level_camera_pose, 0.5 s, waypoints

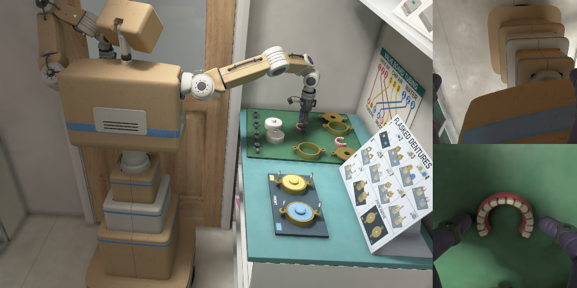R 431 873 1427, 0 100 -1, 7 1 100, 69, tips 0 -43 146, 0 43 147. L -425 724 1432, 0 100 0, 100 0 -7, 126, tips 0 75 146, 0 -74 147. Base. Camera 895, 2 57 82, 100 -4 0
R608718607500600499507501600069t500500500i500500500 L394681608500600500600500493126t500500500i500500500 B500500500

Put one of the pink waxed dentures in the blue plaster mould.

R608719607500600500507500600048t500510500i500490500
